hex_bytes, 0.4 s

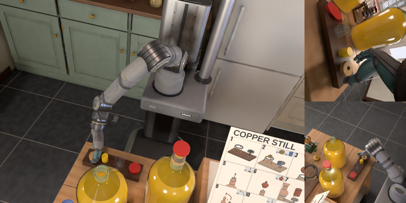R -146 911 593, -32 95 -7, 21 0 -98, 59, tips 13 4 105, 18 75 106, 4 75 105. Base. Camera 970, 8 70 71, 99 -11 0

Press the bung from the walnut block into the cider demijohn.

82480086B80080080041A800800800800800800800800800800800800
